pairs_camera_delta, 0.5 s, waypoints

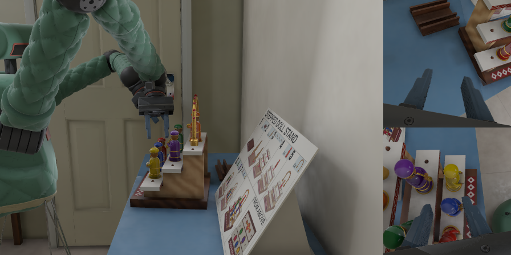R -106 21 1172, 9 93 -35, -99 4 -15, 44. L -121 -35 1434, 57 79 -23, -58 19 -79, 44. Camera 468, -1 -98 -22

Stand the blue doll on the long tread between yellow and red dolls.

R: position x=+5 y=-33 z=-97 rotation rx=+0.1 ry=+0.0 rz=+0.2 | L: position x=+0 y=+0 z=+0 rotation rx=+0.0 ry=-0.6 rz=+0.3
